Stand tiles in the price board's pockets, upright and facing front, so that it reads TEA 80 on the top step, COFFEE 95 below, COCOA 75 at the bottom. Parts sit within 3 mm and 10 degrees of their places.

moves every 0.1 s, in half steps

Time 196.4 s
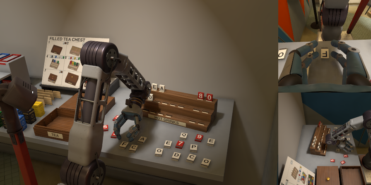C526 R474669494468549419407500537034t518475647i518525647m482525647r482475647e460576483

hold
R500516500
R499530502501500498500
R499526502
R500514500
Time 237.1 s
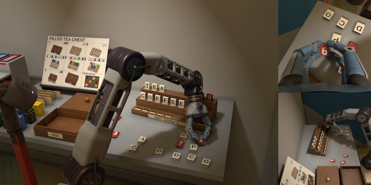C526 R554674492506580440401500490012t518486646i518513646m482519647r482480647e483582479

R500500500497500501500t500491501i500510501m500504500r500496500
Rt500491501i500511501m500506500r500495500
Rr500495500
Rt500497500
R501500503494500499500r500499500
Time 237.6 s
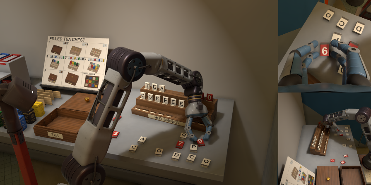C526 R554674492506579439401500490033t518476647i518524647m482525647r482475647e484582479

R499500506484502497500
R499502508470502498500
R499502508462500497500
R499502508464500497500
R499502506473500497500
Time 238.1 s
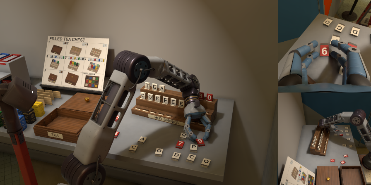C526 R554673493507561421400499490034t518475646i518525647m482525647r482475647e488589489

R501504503486500498500
R500504500
R500504500
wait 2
Rt500503500i500497500m500496500r500504500
R500502500497500501500t500507500i500493500m500492500r500508500
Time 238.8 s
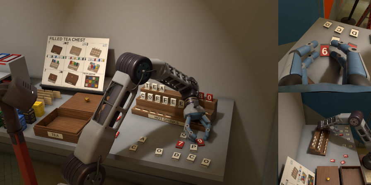C526 R554673494508555417400500490032t518477646i518524647m482524647r482476647e490591491

Rt500510500i500490500m500489500
Rt500505500i500495500m500494499
Rt500504500i500495500m500499499r500502499
R500502500t500500499i500498499m500495498r500506498
Rm500494498
R500498500
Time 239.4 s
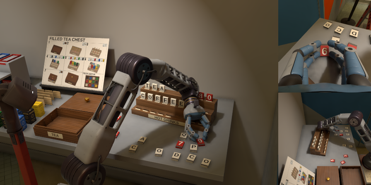C526 R554673494508554416400500490015t518484646i518515646m482520647r482479647e490592491

R499482502506500496500
R498464504512500492500
R498452506526502491500
R499448508539504491500
R501444513548506490500
